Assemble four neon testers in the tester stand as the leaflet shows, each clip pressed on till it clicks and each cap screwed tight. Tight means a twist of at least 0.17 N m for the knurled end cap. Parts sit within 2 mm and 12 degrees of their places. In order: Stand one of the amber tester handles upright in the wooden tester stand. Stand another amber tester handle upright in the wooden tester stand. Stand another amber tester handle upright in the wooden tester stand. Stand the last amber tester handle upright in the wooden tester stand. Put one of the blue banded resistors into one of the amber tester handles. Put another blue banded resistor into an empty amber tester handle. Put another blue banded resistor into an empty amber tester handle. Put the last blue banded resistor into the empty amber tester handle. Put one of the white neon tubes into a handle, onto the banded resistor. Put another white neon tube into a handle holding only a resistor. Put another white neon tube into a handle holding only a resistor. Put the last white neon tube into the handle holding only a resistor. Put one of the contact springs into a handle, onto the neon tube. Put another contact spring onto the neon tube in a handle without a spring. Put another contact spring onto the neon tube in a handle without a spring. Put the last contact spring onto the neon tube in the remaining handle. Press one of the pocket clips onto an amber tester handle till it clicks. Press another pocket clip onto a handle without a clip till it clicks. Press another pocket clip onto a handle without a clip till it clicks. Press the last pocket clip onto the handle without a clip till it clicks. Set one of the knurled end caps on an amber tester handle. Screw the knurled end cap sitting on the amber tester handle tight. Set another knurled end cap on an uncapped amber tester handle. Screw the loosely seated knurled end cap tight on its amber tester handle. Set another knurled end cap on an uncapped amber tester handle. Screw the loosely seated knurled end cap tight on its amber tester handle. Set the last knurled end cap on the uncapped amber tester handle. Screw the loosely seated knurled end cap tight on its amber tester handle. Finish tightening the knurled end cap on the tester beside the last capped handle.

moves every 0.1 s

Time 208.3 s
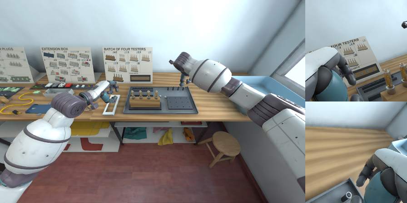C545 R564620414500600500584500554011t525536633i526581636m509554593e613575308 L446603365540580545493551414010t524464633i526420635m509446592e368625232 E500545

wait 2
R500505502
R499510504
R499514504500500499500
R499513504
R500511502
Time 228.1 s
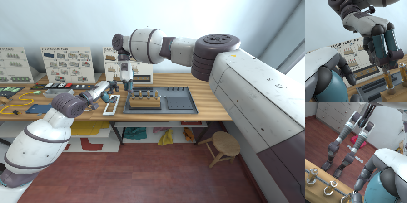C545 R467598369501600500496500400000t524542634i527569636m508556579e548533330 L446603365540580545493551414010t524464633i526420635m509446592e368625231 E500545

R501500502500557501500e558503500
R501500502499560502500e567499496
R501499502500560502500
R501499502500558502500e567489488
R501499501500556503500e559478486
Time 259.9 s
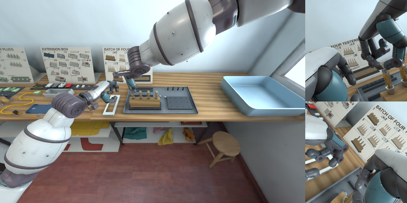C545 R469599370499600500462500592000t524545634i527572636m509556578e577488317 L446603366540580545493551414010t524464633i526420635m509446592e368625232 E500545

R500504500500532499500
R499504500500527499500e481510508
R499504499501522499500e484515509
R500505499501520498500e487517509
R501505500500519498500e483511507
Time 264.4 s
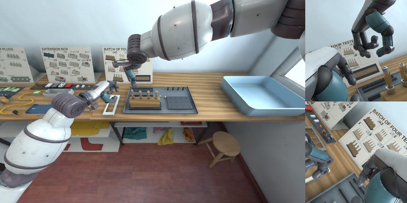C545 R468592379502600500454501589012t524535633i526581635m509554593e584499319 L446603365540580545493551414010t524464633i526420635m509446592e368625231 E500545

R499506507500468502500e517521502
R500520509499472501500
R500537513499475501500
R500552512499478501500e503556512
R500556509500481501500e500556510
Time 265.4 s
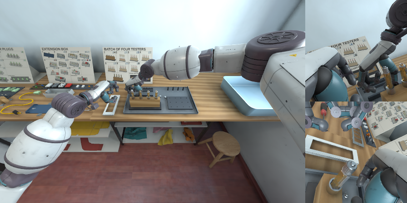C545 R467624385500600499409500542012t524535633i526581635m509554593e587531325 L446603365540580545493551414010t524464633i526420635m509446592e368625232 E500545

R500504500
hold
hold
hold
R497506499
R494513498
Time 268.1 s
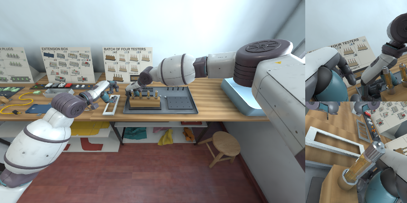C545 R465633384500600499409500542000t524542634i527569636m509554589e584536326 L446603365540580545493551414010t524464633i526420635m509446592e368625232 E500545

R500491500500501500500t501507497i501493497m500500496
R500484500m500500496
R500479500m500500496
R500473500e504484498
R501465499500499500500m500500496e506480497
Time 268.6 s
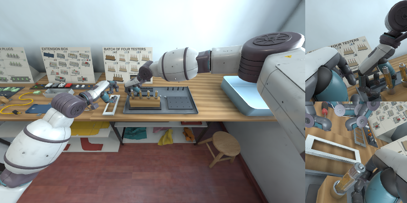C545 R465623384500600500409500542000t524542634i527569636m509554584e585532326 L446603365540580545493551414010t524464633i526420635m509446592e368625231 E500545

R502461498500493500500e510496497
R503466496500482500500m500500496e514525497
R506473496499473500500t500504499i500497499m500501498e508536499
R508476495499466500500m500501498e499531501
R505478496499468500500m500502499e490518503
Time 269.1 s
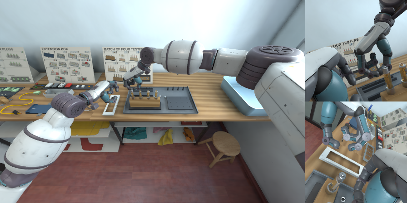C545 R467607382500600500400499504000t524547632i528564634m509555579e589539325 L446603365540580545493551414010t524464633i526420635m509446592e368625231 E500545

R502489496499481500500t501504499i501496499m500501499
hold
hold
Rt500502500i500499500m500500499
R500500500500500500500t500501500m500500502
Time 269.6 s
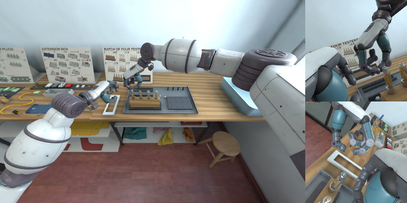C545 R468605381500600499400500494000t524547633i528564635m509556578e587541325 L446603365540580545493551414010t524464633i526420635m509446592e368625231 E500545

Ri500500499m500499504
Ri500500499m500499505
R501498501t500501499i500500499 Lt501498500i500502500
R505492503500501500500t500497500i499505500m500500505
R510483506500503500500t500490501i498513501m500500507 Lt500501500i499500500
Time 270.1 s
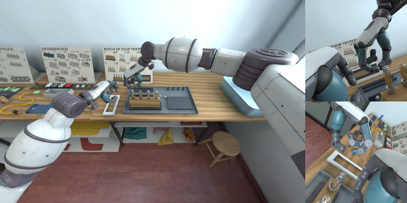C545 R468604382500600500400500494000t524547633i528566635m509555584e588541325 L446603365540580545493551414008t524462633i526421635m509446592e368625231 E500545

R516473509500505500500t500488501i498516500m500500508 Lt500501500i500501500
R522467511500506500500m500499505e515480495 Lt500497499i500504499m500500499
R533469511499507500500i499505500m500500503e524481491 Lt499500500i500501500
R544477509499507500500e531486488 Lt500499500i500499500m500500501
R551488506500506500500e537495485
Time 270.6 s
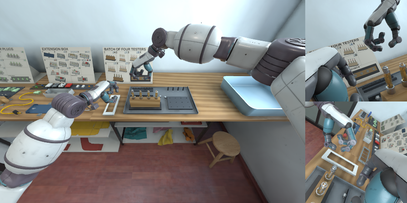C545 R482591387500600499400500505013t524535633i526582635m509554593e598533322 L446603365540580545493551414007t524462633i526423635m509446592e368625231 E500545

R554494504500505500500e538498483 L501499502499501501500
R555499503500505500500e540501480 L501500504498504504500
R555498503500505500500e537500480 L501497509496508508500
R554500503499505500500e535501479 L501498515492513513500
R554501504499505500500e533501479 L500495520490517516500e483458552
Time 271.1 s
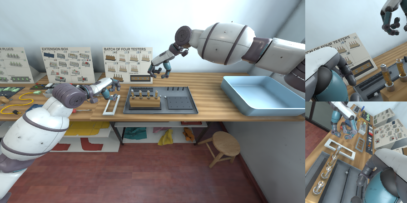C545 R512588389499600500401499515013t524535634i526582635m509554593e618533312 L447603369534588534475543413008t524462633i526422635m509446593e362616241 E500545

R554506504499506500500e531503478 L500496523487520519500e505474561
R554509504500506500500e530505478 L503496524486522521500e528491568
R554510505500506500500e528505478 L507496523486523522500e540493572
R554513505500506499500e525506479 L509498522488524522500e534483567
R553513504500506499500e523506480 L512501522493525519500
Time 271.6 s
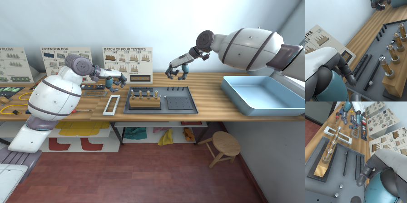C545 R539594391499600500403499525013t524535634i526582635m509554593e633535300 L448602379507600505433508426007t524462633i526422635m509446593e372608272 E500545

R550513504500506500500e521506481 L514506522498527514500
R544510503500506500500 L519512520504530509500
R536508503500505500500 L523516519508531506500
R525505503 L526519519510532504500
R516504502500502500500 L526521518510532504500
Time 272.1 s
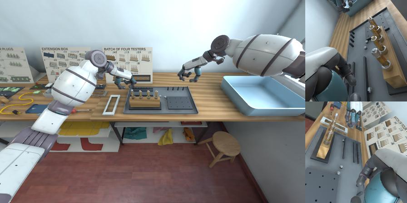C545 R558598393498600500405499532013t524535634i526582635m509554593e641538292 L458609390497599515404502471007t524462633i526422635m509446593e383602289 E500545

R508503501 L522522516509530503500
R504502500 L518525512507525503500
R501500500 L511530508504515502500
L506531504
L502525501
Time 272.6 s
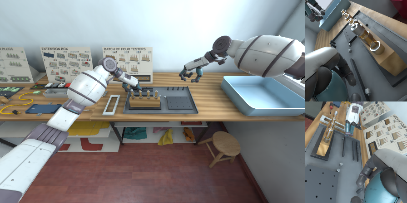C545 R560598393499600500406499533013t524535634i526582635m509554593e642539291 L465623395500597523400499501007t524462633i526422635m509446593e391603293 E500545

L501514500
L500506500
hold
hold
hold
L500506499
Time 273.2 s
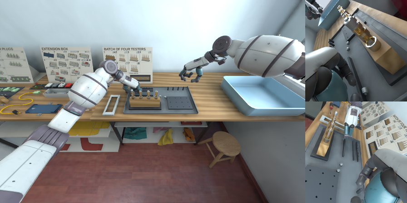C545 R559598393499600500406499533013t524535634i526582635m509554593e642539291 L465625395500597524400499500007t524462633i526422635m509446593e391605292 E500545

L501511498
L502515497
L502512498501500499500
L501511499
L500508499
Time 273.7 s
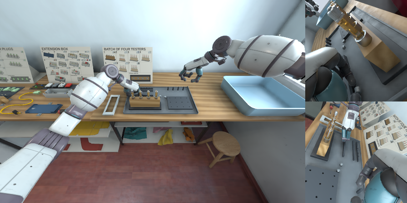C545 R559598393499600500406499533013t524535634i526582635m509554593e642539291 L466631394500597524400500500007t524462633i526422635m509446593e391608290 E500545

L500505500
L500502500
hold
Lt499500501
hold
L500501501
L500503501
L500504501
L500500500t499501500
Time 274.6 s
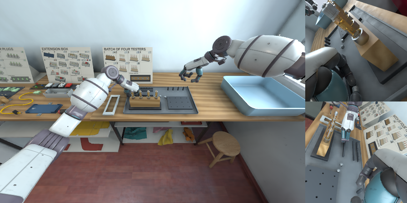C545 R559598393499600500406499533013t524535634i526582635m509554593e642539291 L466633394500597525400500500007t525461633i526422635m509446593e391608289 E500545

hold
L500499501
hold
Lt499501501
hold
L500500500501500500500
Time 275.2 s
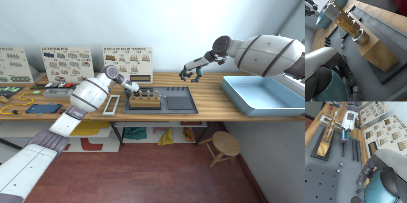C545 R559598393499600500406499533013t524535634i526582635m509554593e642539291 L466632394500597525400500500007t525462634i526422635m509446593e391608289 E500545

L500501500504500501500t498501500
L500502500506500501500
L500502499506500500500
L500502499504500500500
L500501500502500500500
